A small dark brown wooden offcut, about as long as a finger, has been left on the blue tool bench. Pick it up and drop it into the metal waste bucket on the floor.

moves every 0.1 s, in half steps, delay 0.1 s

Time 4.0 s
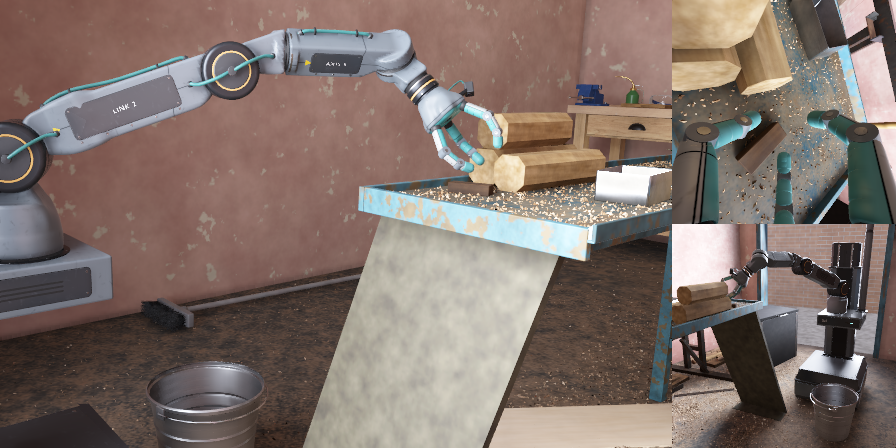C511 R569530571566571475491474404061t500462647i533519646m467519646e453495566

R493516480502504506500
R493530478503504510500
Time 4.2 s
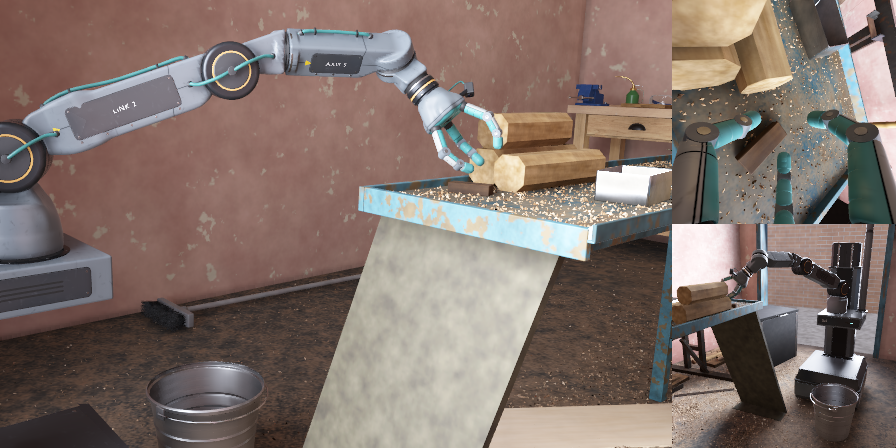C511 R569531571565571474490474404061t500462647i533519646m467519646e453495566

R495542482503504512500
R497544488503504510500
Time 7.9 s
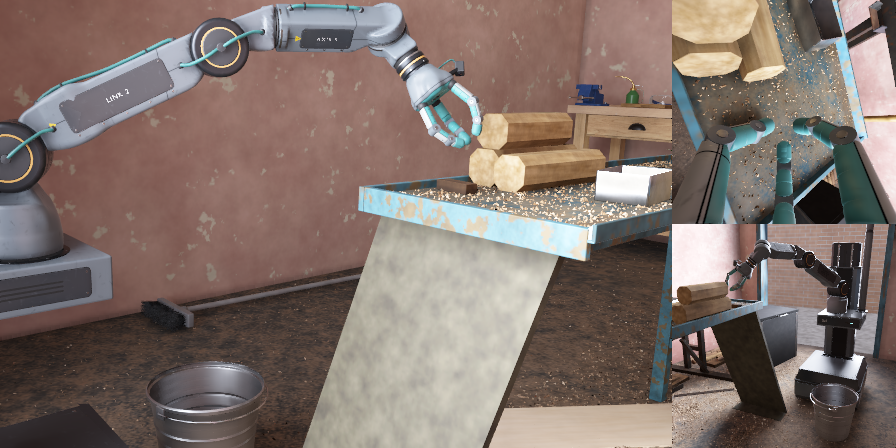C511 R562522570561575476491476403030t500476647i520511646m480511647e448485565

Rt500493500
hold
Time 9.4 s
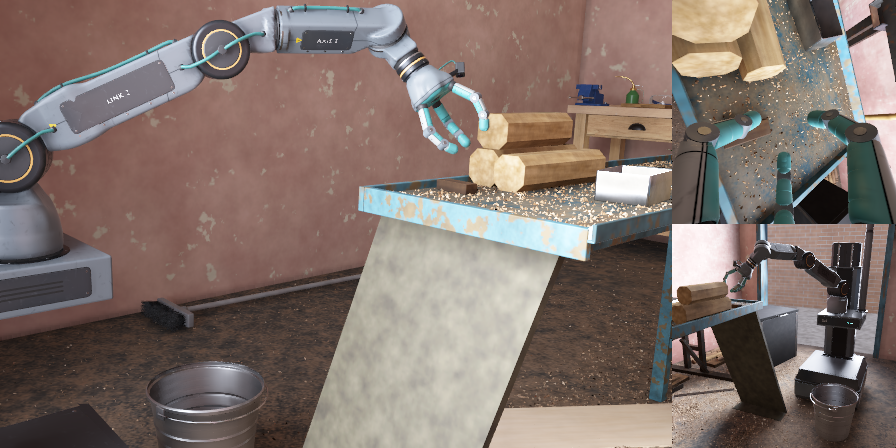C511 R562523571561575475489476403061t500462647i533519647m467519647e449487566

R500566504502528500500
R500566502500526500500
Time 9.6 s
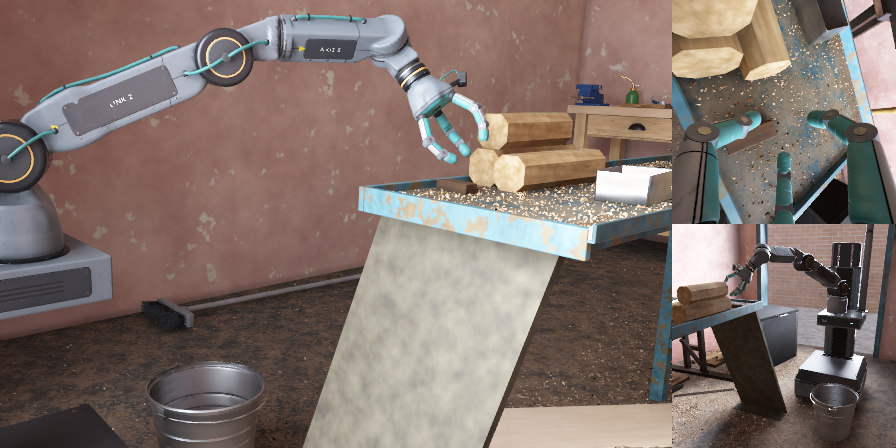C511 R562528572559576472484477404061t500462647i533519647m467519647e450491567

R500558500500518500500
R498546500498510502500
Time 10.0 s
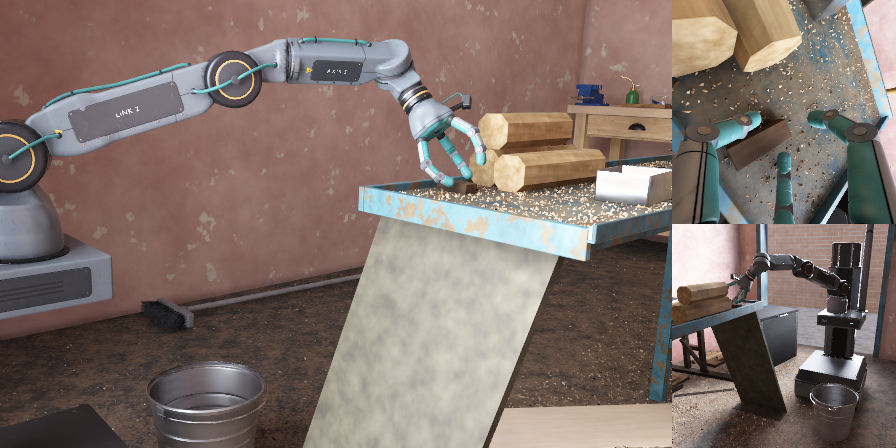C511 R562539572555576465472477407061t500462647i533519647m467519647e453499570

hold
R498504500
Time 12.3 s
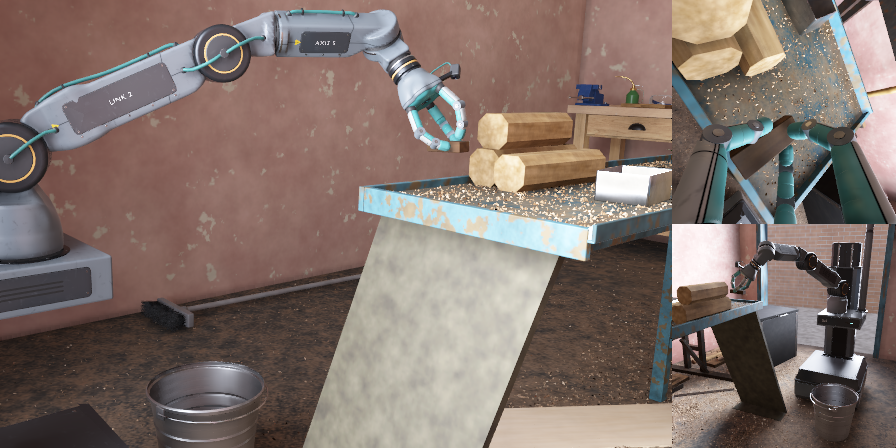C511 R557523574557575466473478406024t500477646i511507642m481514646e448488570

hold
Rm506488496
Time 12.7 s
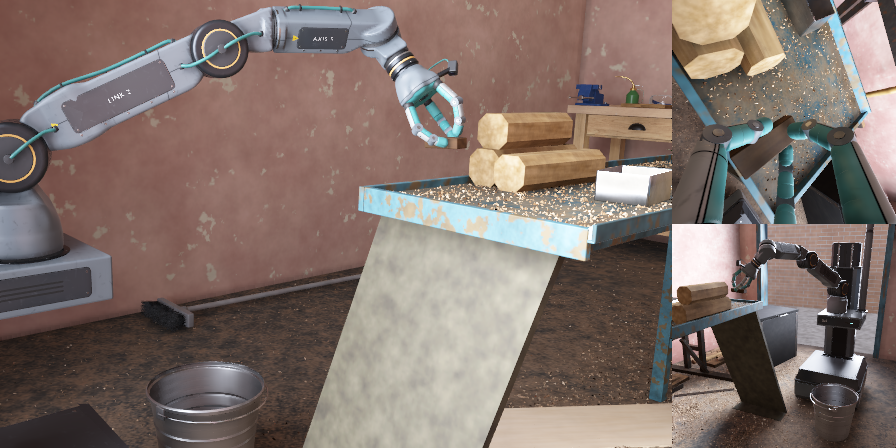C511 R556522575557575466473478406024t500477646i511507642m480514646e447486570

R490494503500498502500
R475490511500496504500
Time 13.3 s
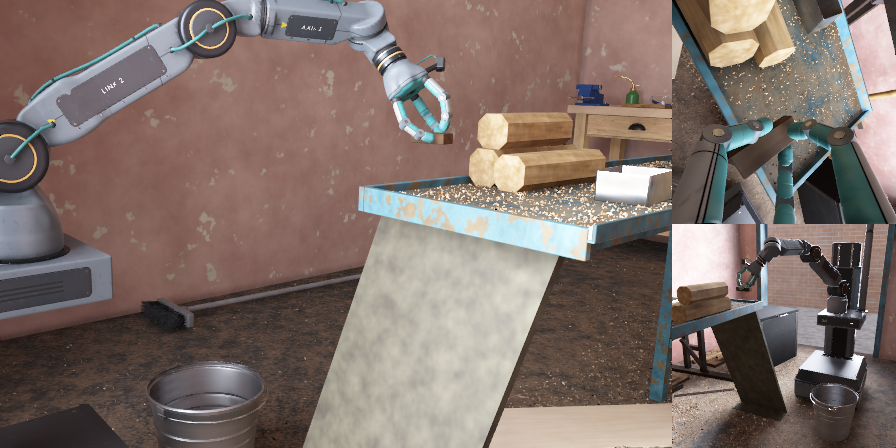C511 R548519579556577469479477405024t500476646i511507642m480513646e441477570

R393476546502480508500
R389476546502478506500
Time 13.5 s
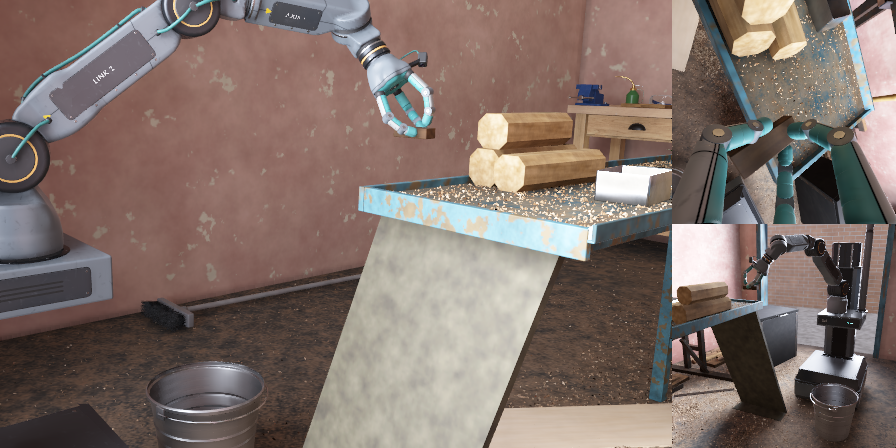C511 R540517583556578472484477404024t500476646i511507642m480513646e434469570

R383480550502474504500
R381484550504472502500
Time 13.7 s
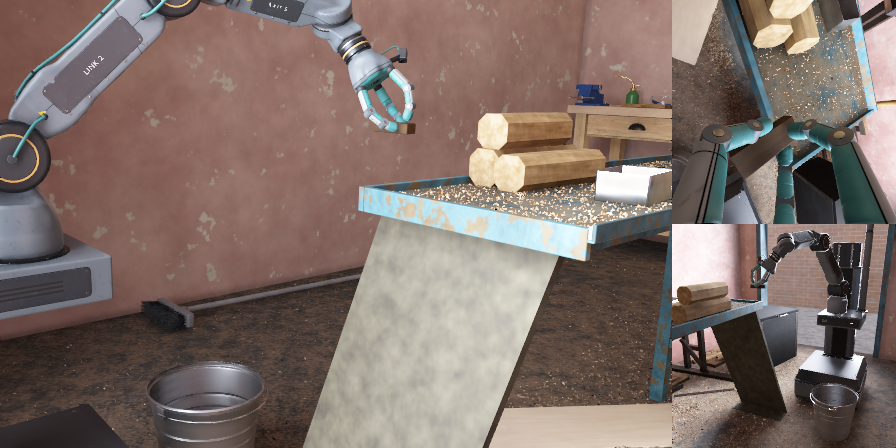C511 R531516587556579476491477403024t500476646i511507642m480513646e426461569

R377490553506468502500
R375496555508468500500
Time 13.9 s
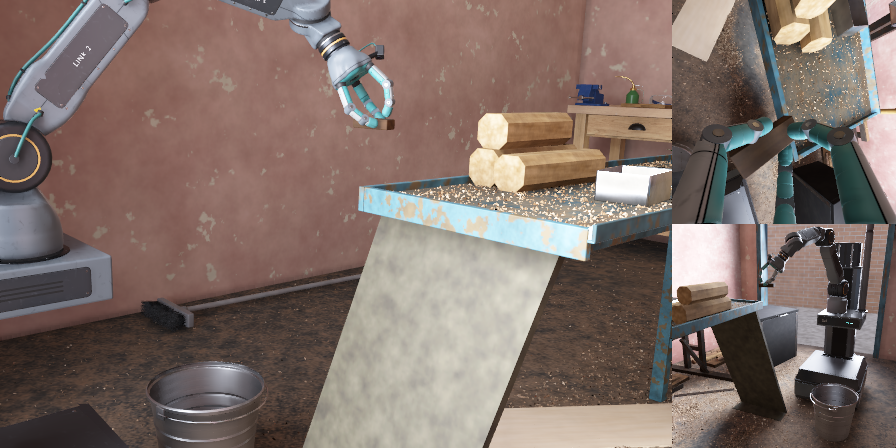C511 R521514591558579482499478402024t500477646i511507642m480513646e417453568

R373502555508466500500
R373510555510466501500
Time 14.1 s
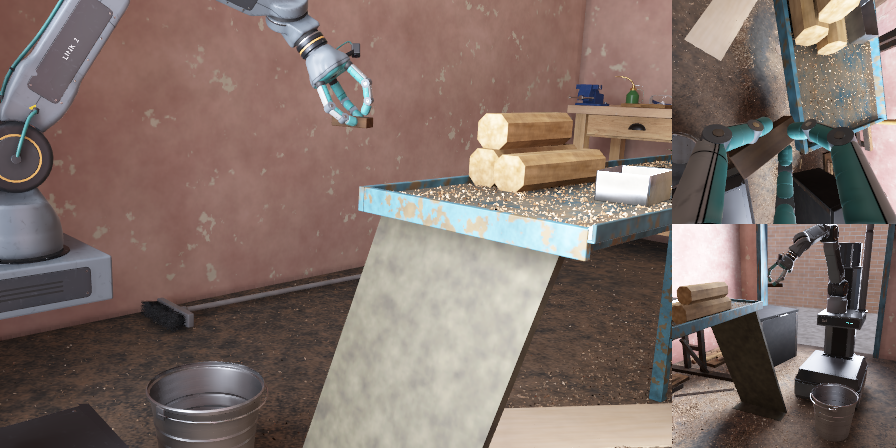C511 R510514597560579489509480402024t500476646i511507642m480513646e409448566

R373518555510464501500m506488495
R375528555512464503500
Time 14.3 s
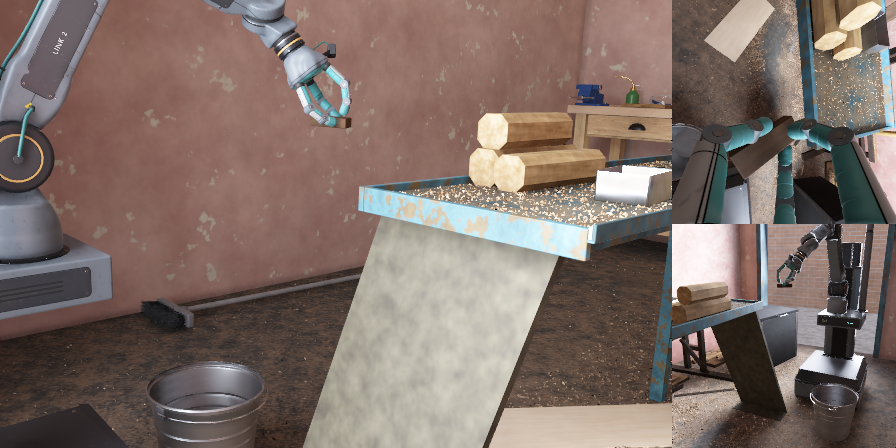C511 R500515601561579497519482403024t500476646i511507642m480513646e400443564

R379540555512464503500
R383550554512464505500
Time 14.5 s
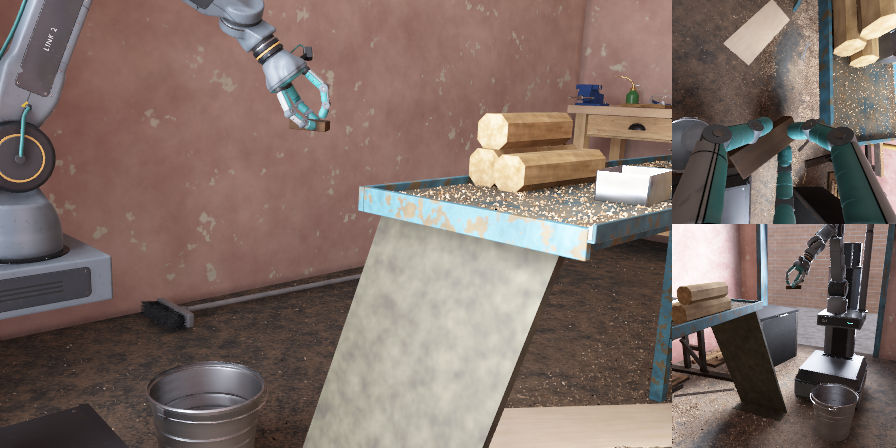C511 R489518607561579506529485405025t500476646i511507642m479513646e393440561

R387562552512466507500
R393574548512466509500
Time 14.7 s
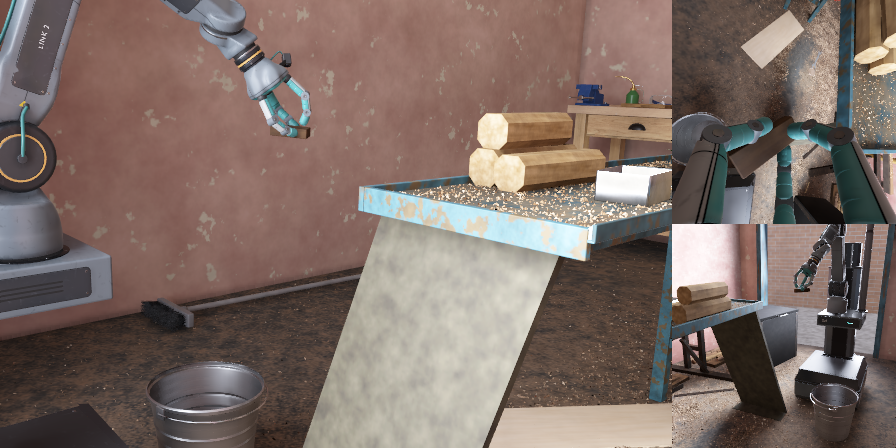C511 R479522611559579515538488408025t500476646i511507642m479513646e388438559

R399584545509468511500
R407594543509468513500
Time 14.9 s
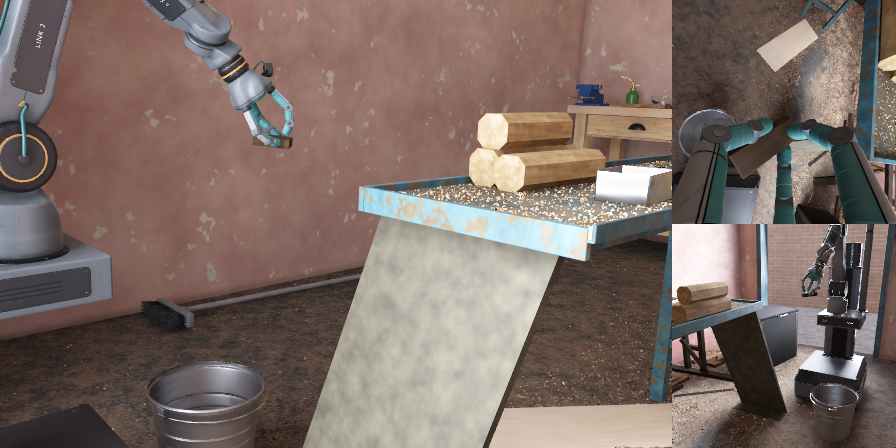C511 R470528616555580522547492412025t500476646i511507642m479513646e385437558

R414604539507470514500
R422612536507472514500
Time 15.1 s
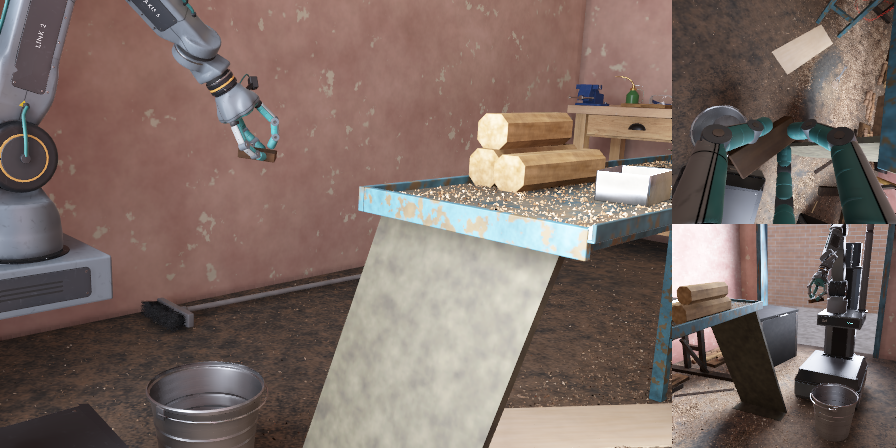C511 R462536620550581529555496417025t500476646i511507642m479513646e384437559

R430620534507474516500
R436624531505476518500
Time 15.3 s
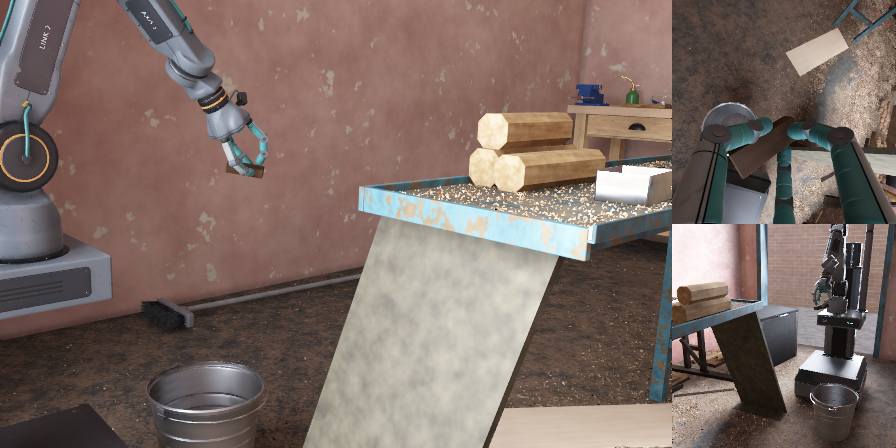C511 R456545623545583534562499421025t500476646i511507642m479513646e386438561

R442630527505480518500
R447632525505482520500
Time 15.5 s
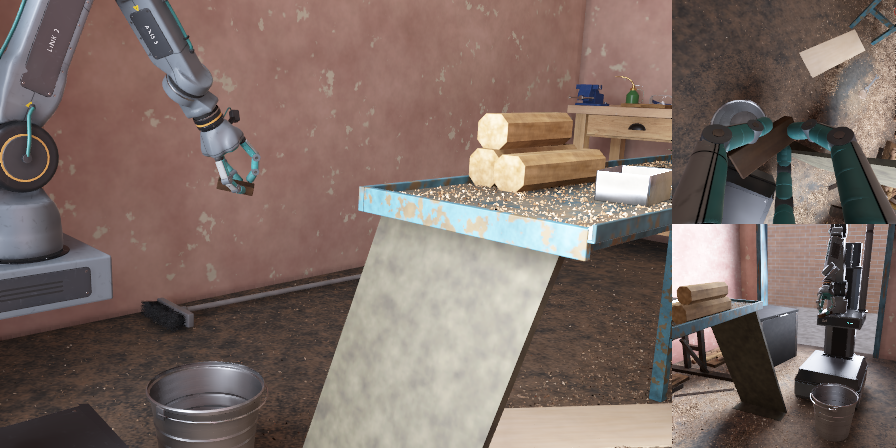C511 R451556625538584538567503426025t500476646i511507642m479513646e390441566

R453636521505484520500
R457636518505486520500
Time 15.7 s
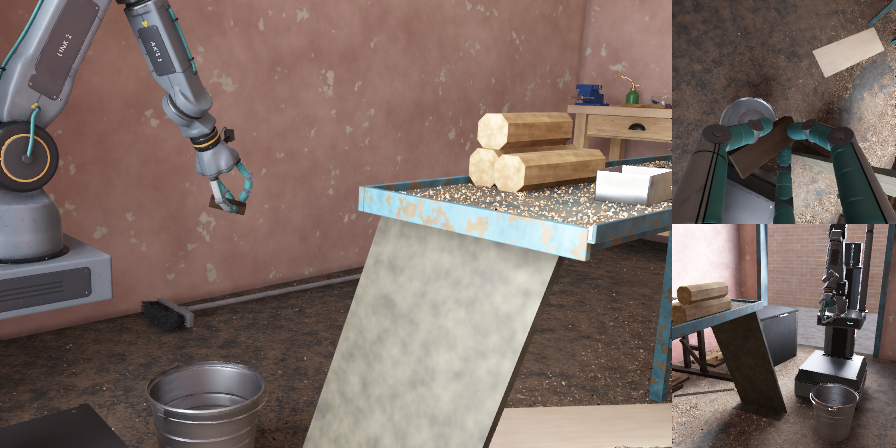C511 R446567628531586541570508429025t500476646i511507642m479513646e396444572

R463636516505488520500
R469636512505488518500
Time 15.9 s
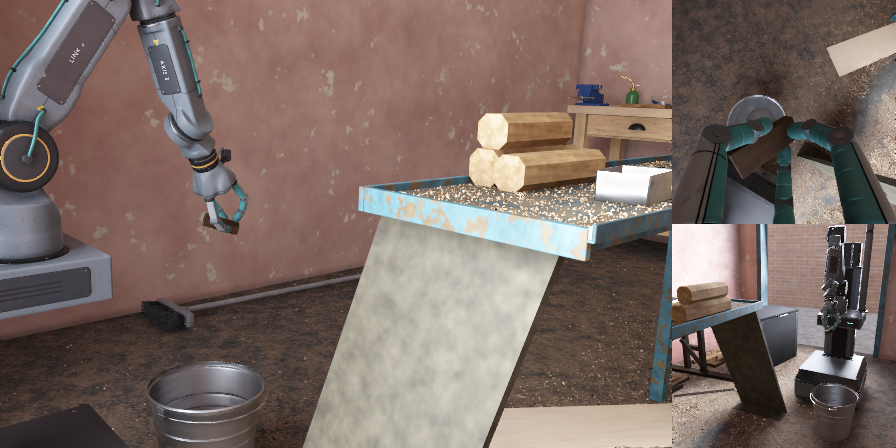C511 R443579629525587543572513432025t500476646i511507642m479513646e403450579

R473638511505490518500
R477638509505494516500
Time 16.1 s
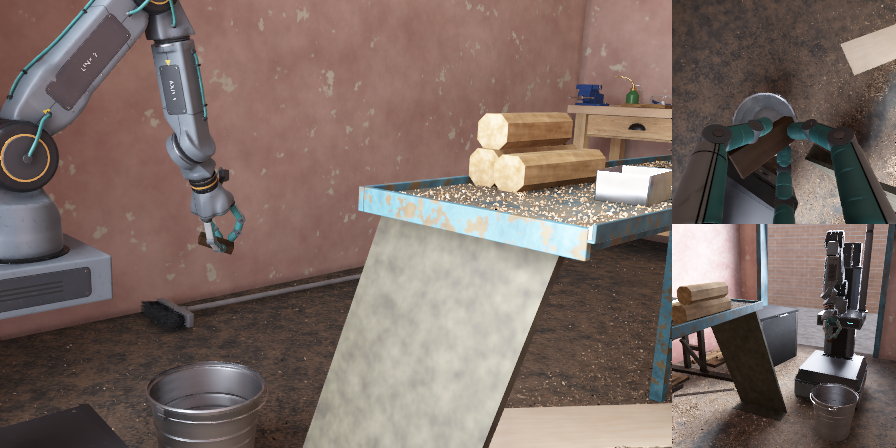C511 R440590631519587545574518435025t500476646i511507642m479513646e411458586

R479638509505496516500
R482638507505496514500
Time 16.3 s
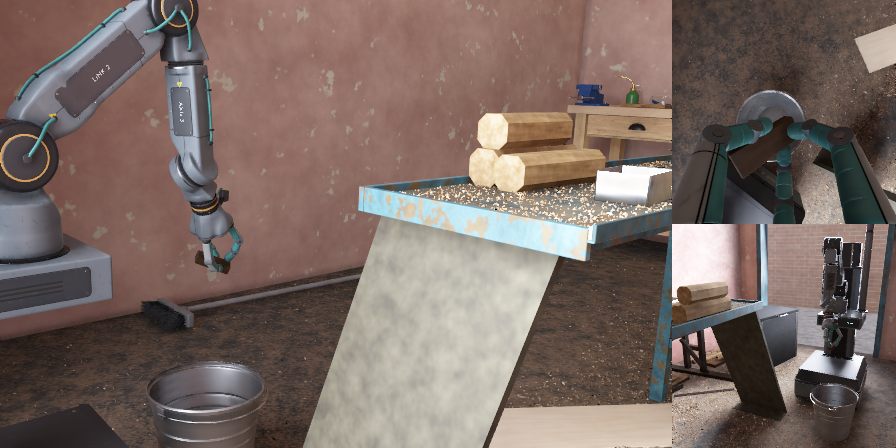C511 R438602632513588546574522436025t500476646i511507642m479513646e418467592

R484640505507496512500
R486640503507498510500
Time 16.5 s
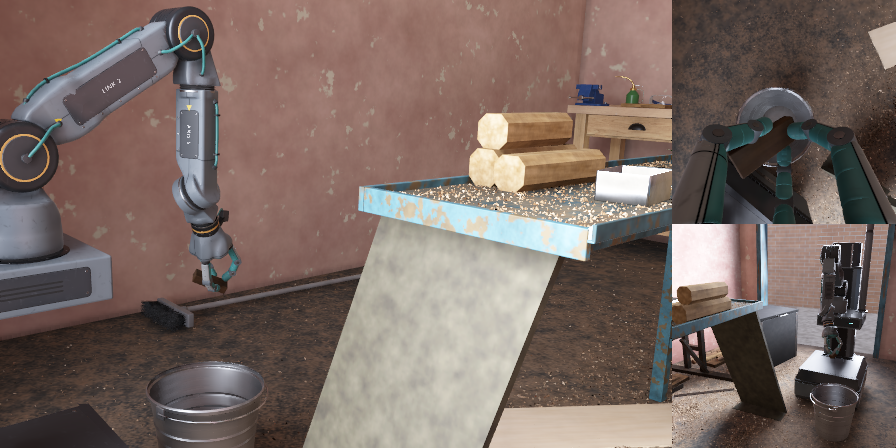C511 R436614632509588548573526437025t500476646i511507642m479513646e425478598

R488640503508500508500
R490640503508500508500
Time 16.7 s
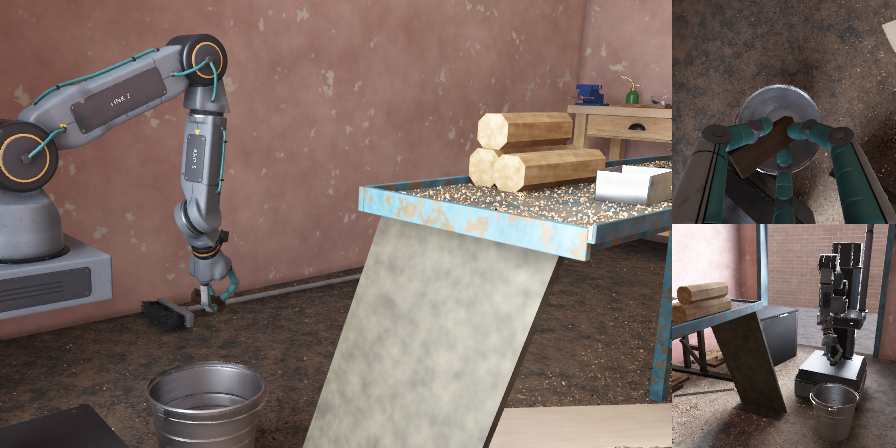C511 R435626633506587549573530438025t500476646i511507642m479513646e431490601

R492640502508502506500
R494640500508502502500
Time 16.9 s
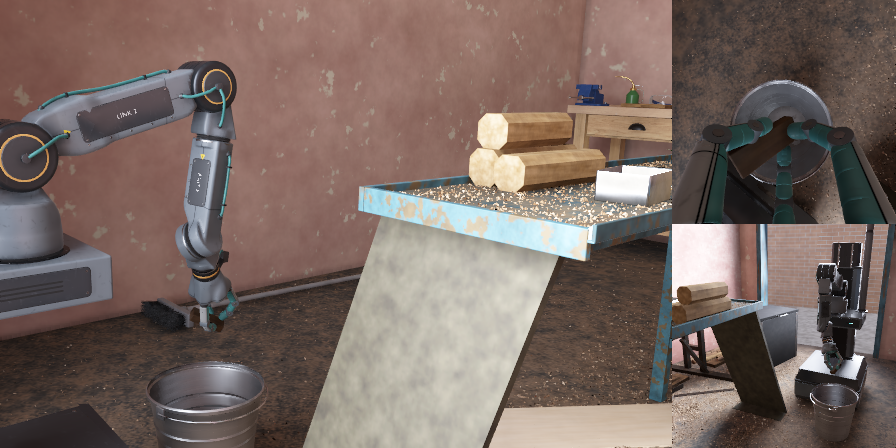C511 R434638634504586551572533439025t500476646i511507642m479513646e435502604

R494636500508502500500
R496626500508502498500
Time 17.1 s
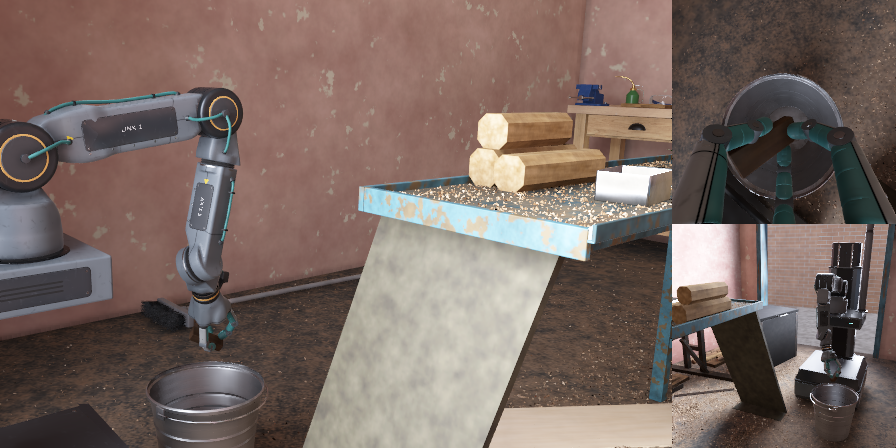C511 R434650634504585553571535439025t500476646i511507642m479513646e438515606

R496610498508504498500
R498590498508504498500
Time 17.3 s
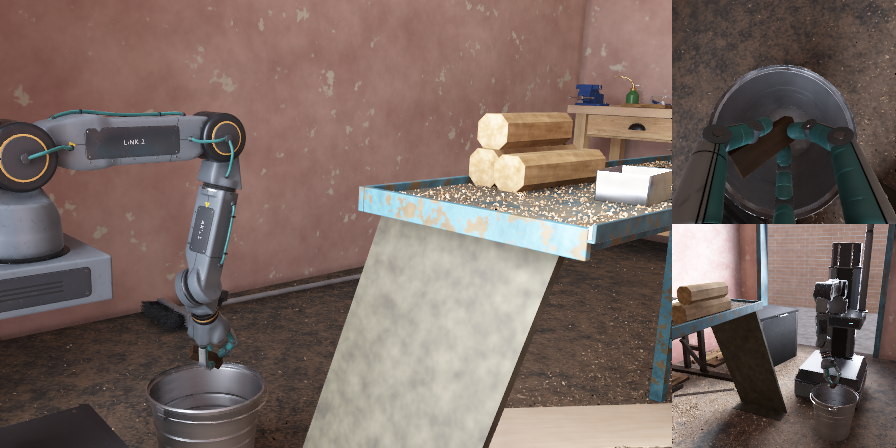C511 R434661634504584555571536440025t500476646i511507642m479513646e439528607

R498562498
R498534498
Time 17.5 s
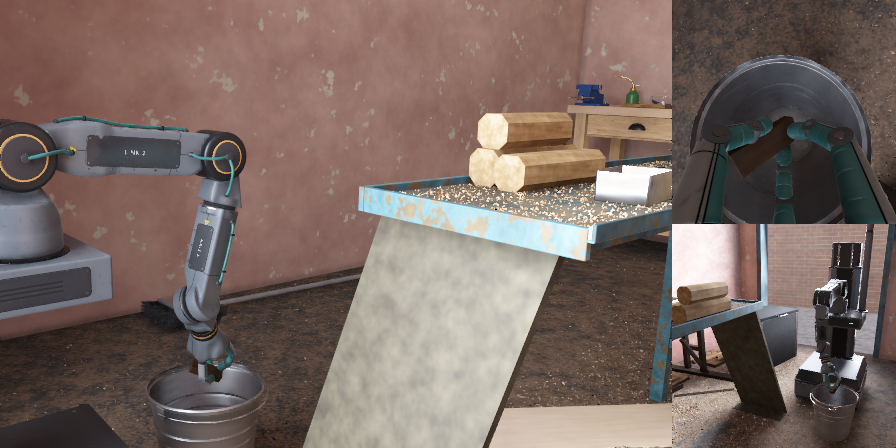C511 R433668634505582557571537440025t500476646i511507642m479513646e439537606

hold
hold
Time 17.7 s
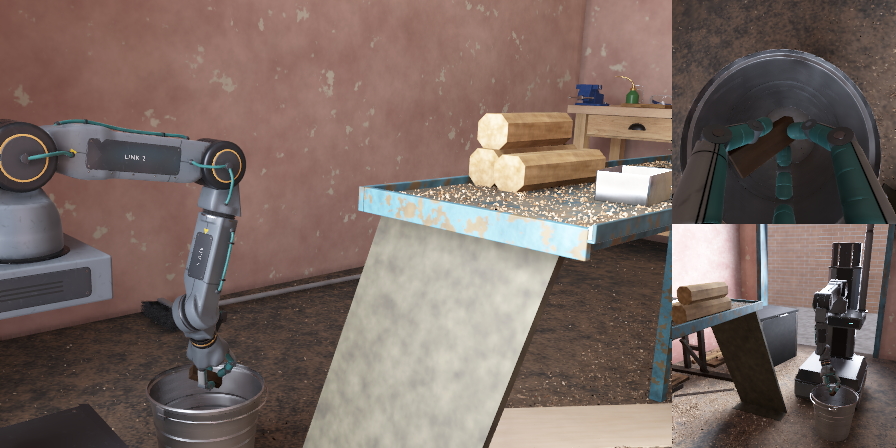C511 R433671634505582557570538440025t500476646i511507642m479513646e439542606

hold
Rm509489495
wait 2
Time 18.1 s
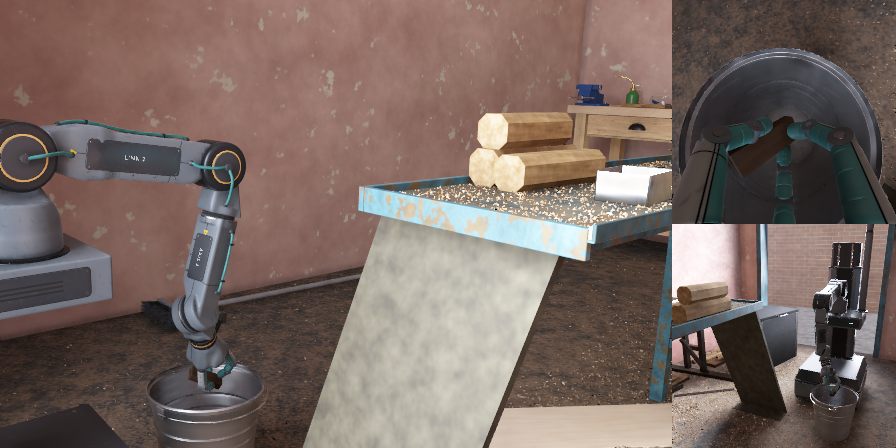C511 R433671634505582557570538440025t500476646i511507642m479513646e439542606

R502498500
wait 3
R500496500t500506498m507492496
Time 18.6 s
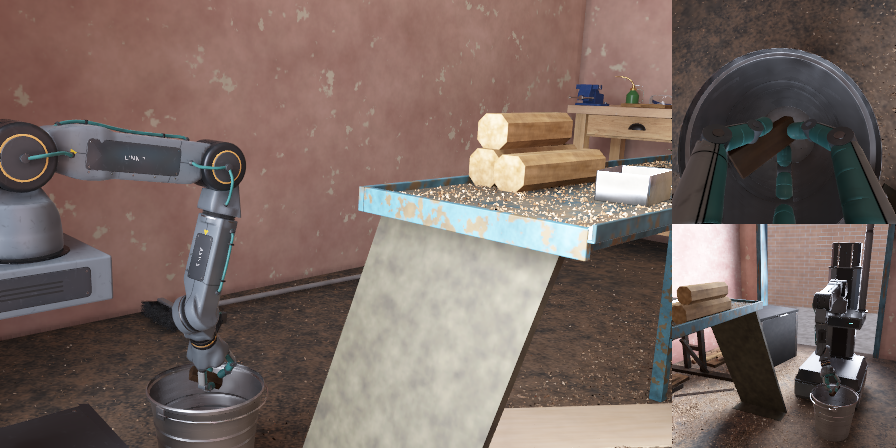C511 R433671634505582557570538440025t500476646i511507642m479513646e439542606

Rt500502500m502497499
R500494500t500499500i501501500m499500500
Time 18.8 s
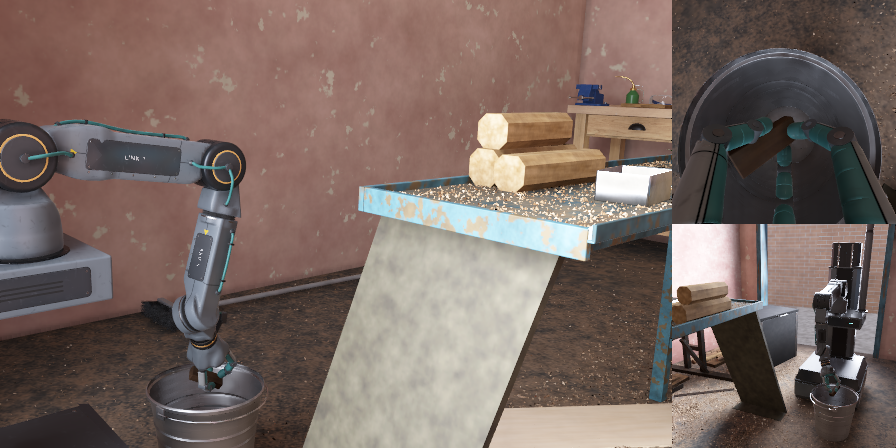C511 R433671634505582557570538440025t500476646i511507642m479513646e439542606

R500494500t500497500i503502500m497501500
R500486500t500495500i505503501m495502500
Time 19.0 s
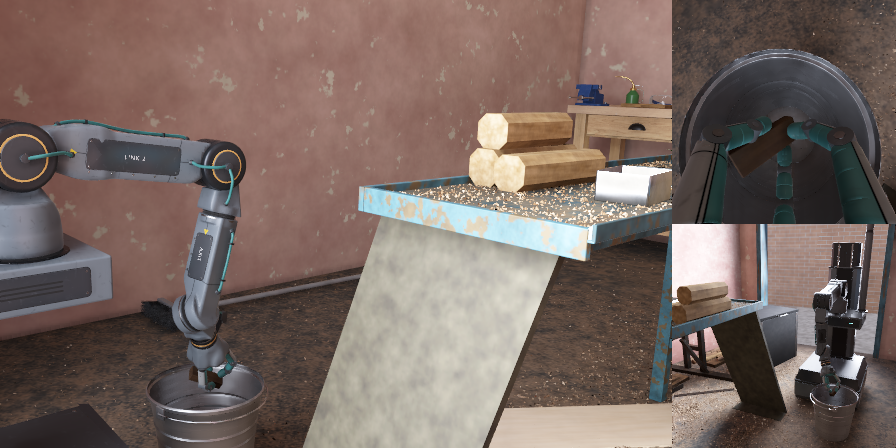C511 R433671634505582557570538440027t500475646i512507642m478514646e439542606

R500476500t500483500i519511503m485508500
R500456498t500473500i530517504m477513500
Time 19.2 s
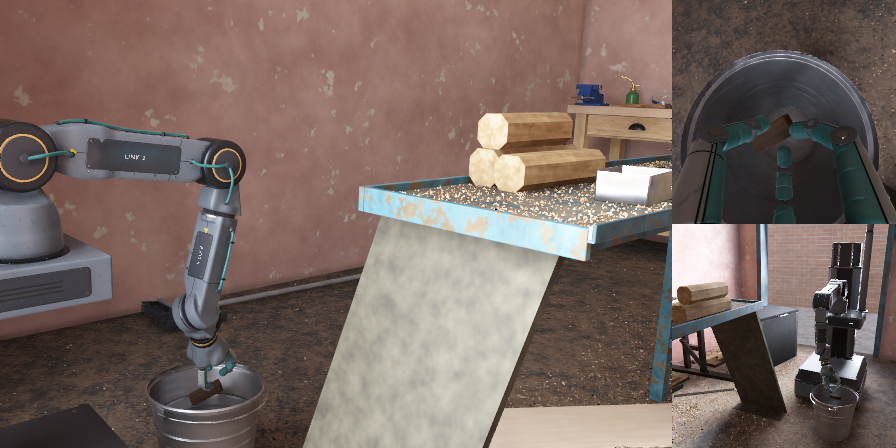C511 R433670634505582557570538440034t500472646i515509642m475515646e439541606

R498436496i528516503
R498408492t500487500i519511502
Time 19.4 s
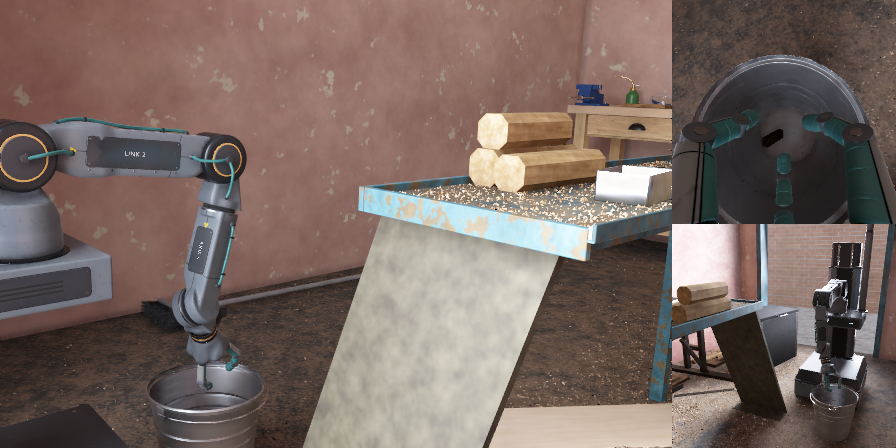C511 R433666634505582557570537440070t500454647i533519646m461523647e439538606

R499386486i509505500
R497372480500502502500i504502500
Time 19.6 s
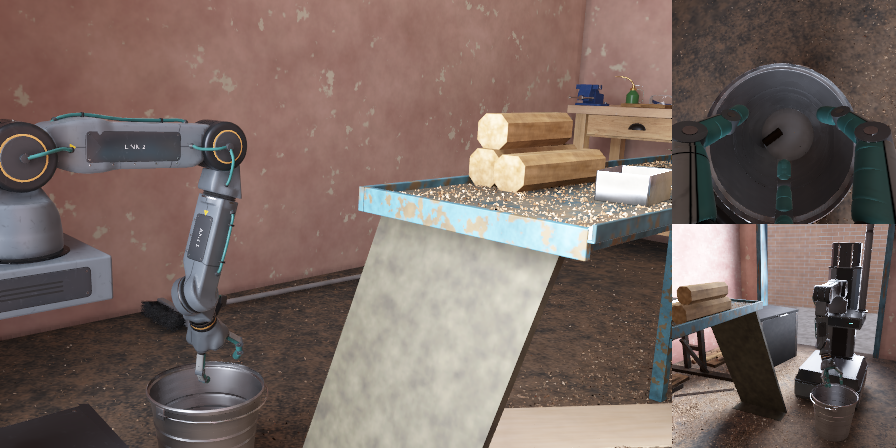C511 R433658633506582557570537440089t500447646i544526647m454527646e440532606

R497370474500504502500
R498380472500504500500
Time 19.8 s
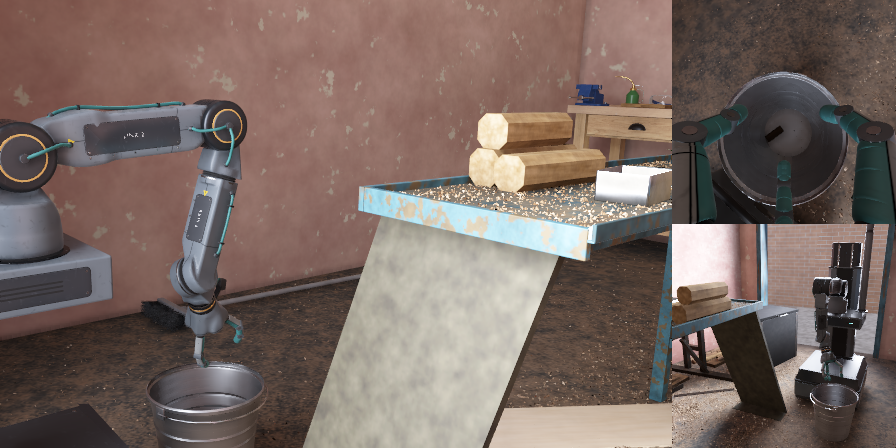C511 R433648631506582557570538439091t500446647i546527647m454527646e440521604

R497396474500504500500
R497420478
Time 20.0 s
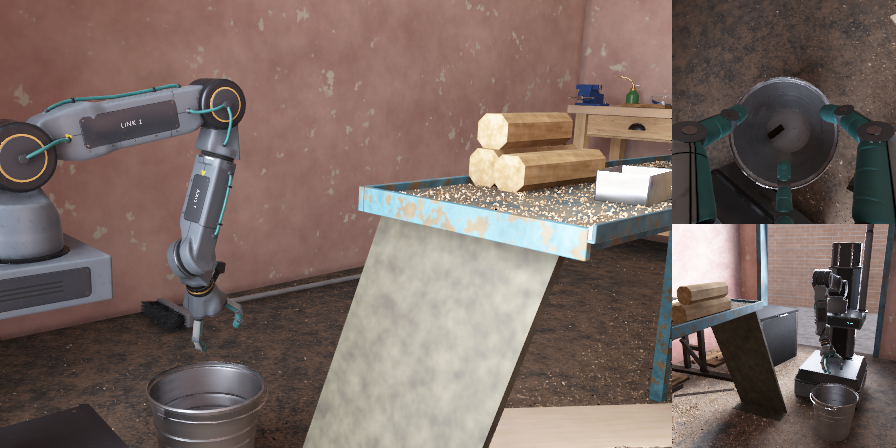C511 R433638629507582557569538438091t500446647i546527647m454527646e440511602

R497442484502502500500
R499466490
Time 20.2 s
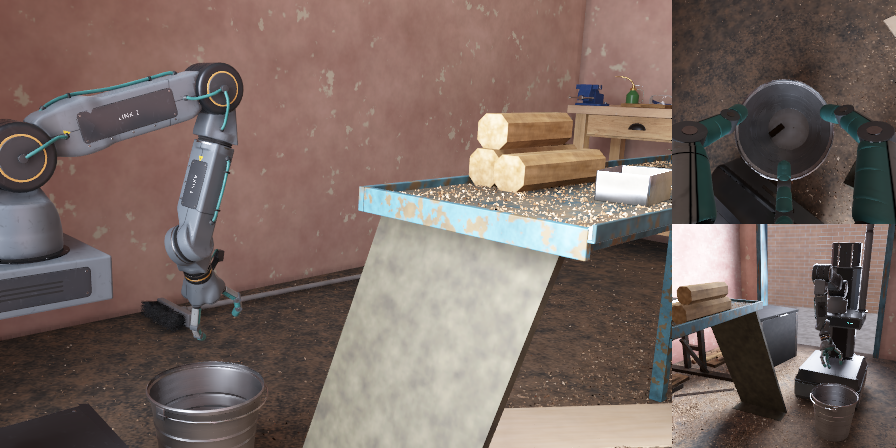C511 R433631627507582557569538438091t500446647i546527647m454527646e439503600

hold
R500494498500500500500
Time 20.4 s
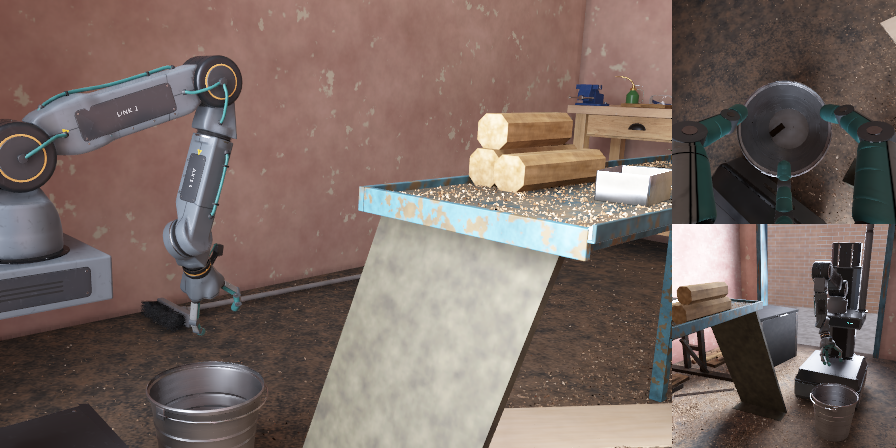C511 R433628626507582557568538438091t500446647i546527647m454527646e439500598

hold
hold
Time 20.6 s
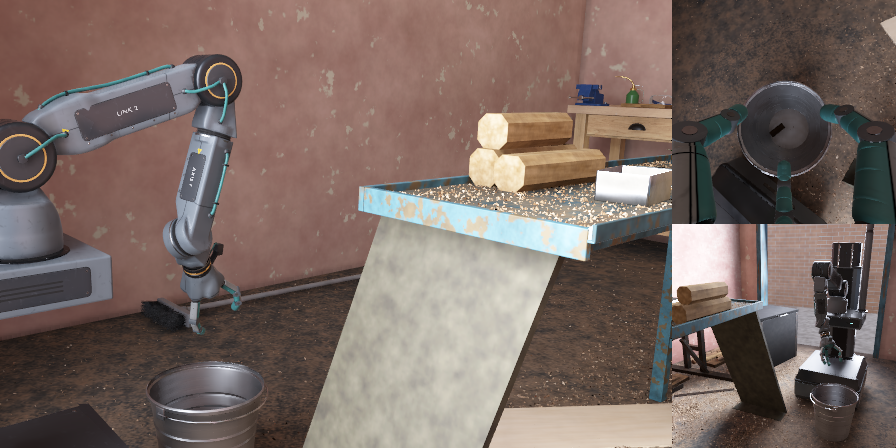C511 R433628626507582557568538438091t500446647i546527647m454527646e439499598

hold
hold
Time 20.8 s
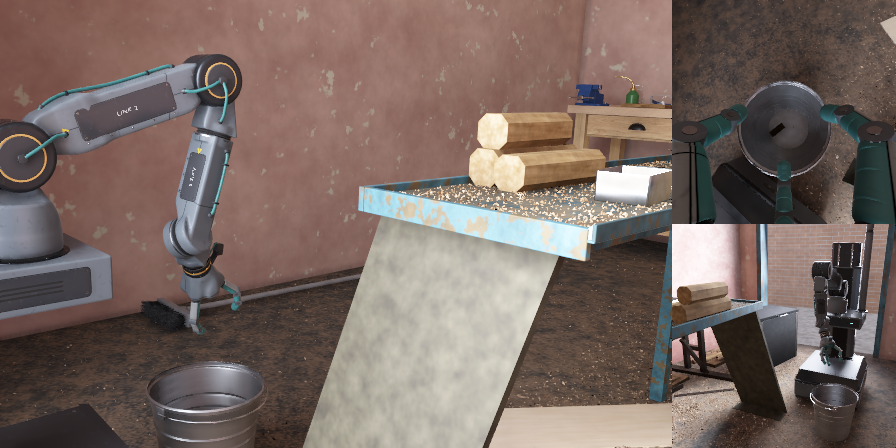C511 R433628626507582557568538438091t500446647i546527647m454527646e439499598

hold
hold
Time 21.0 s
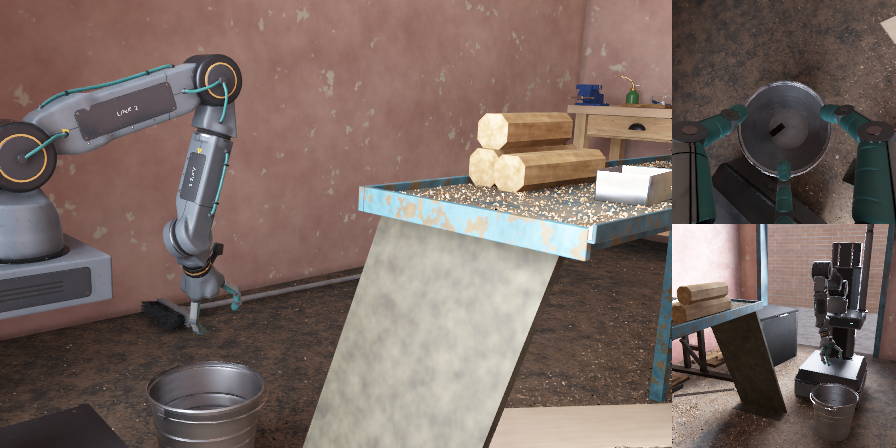C511 R433628626507582557568538438091t500446647i546527647m454527646e439499598

hold
hold
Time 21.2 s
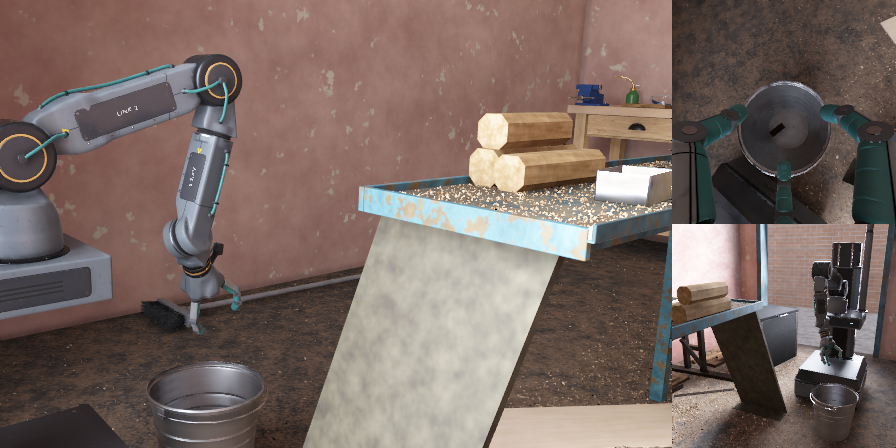C511 R433628626507582557568538438091t500446647i546527647m454527646e439499598

done
